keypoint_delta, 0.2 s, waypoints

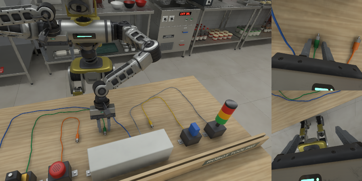R -343 436 697, 0 100 0, -98 0 -18, 110. L -110 672 459, 7 94 -33, -98 0 -20, 32. Base. Camera 687, 4 67 74, 100 -6 0

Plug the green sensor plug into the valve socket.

R500500500 L501500500499501501500501500 B500500500
